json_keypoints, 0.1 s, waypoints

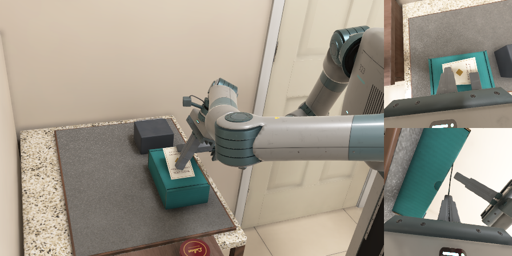R 561 -225 123, 98 21 0, -8 36 93, 0. L 567 -147 119, 41 10 -91, 22 -98 0, 0. Base. Camera 718 900 901, -14 -84 -52, -99 11 8
{"right": {"points": [443.5, -250.2, 123.0, 561.6, -228.8, 113.5, 560.1, -221.5, 132.2]}, "left": {"points": [517.7, -158.8, 227.4, 569.6, -157.0, 118.7, 565.3, -137.5, 118.8]}, "base": [0.0, 0.0, 0.000]}

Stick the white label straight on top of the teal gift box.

{"right": {"points": [444.3, -253.8, 116.6, 562.4, -232.4, 106.2, 561.0, -225.1, 124.7]}, "left": {"points": [518.9, -157.7, 204.1, 570.5, -157.1, 95.3, 566.4, -137.6, 95.3]}, "base": [-0.3, -0.4, 0.000]}
